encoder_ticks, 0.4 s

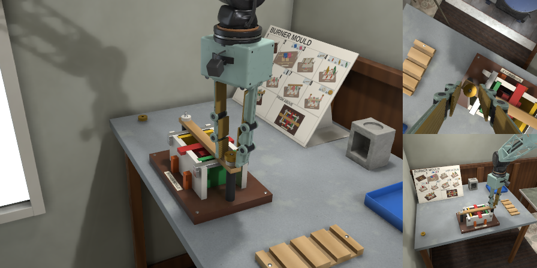R joints 4 50 77 0 53 154, 956 -68 150, 0 0 -100, -37 93 0, 43. Torso joints 123. Base. Camera 580 -729 571, 37 81 -45, 91 -41 0
2096,2617,2924,2047,2653,3799,43,123,0,0,2048

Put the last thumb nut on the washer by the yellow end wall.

2090,2590,2928,2054,2672,3784,43,123,0,0,2048
